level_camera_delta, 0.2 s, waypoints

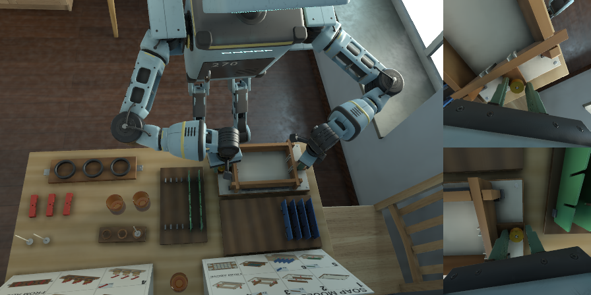R 116 1071 467, 0 100 0, -96 0 -28, 35. L 432 1069 500, 0 100 0, 61 0 79, 35. Base. Camera 1914, 10 88 46, 99 -11 0

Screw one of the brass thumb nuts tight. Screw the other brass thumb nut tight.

R500500500500500500500 L500500500500500500500 B500500500
